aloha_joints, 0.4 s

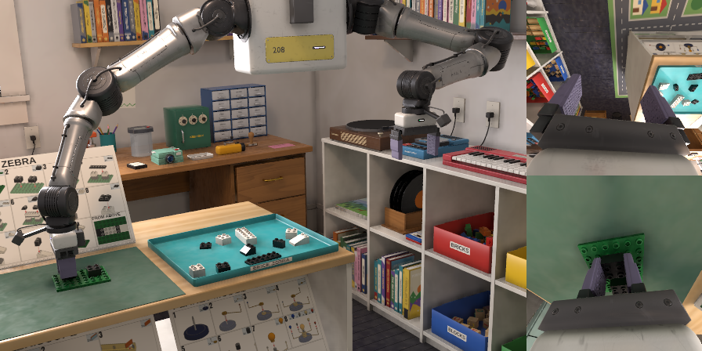R joints 9 66 -51 51 95 -44 -125, 272 -697 816, 0 0 -100, -99 -12 0, 30. L joints 67 48 -95 121 65 -80 76, 393 192 1039, 0 0 -100, 0 -100 0, 94. Torso joints 537. Base. Camera 1779 -664 1379, -93 29 -24, 31 95 -4
[1.163, 0.843, -1.654, 2.119, 1.131, -1.390, 1.328, 1.00, 0.149, 1.145, -0.882, 0.896, 1.654, -0.763, -2.179, 0.32, 0.537, 0.000, 0.000, 0.000]

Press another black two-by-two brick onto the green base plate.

[1.163, 0.845, -1.654, 2.120, 1.131, -1.390, 1.327, 1.00, 0.160, 1.111, -0.878, 0.847, 1.652, -0.762, -2.207, 0.00, 0.537, 0.000, 0.000, 0.000]
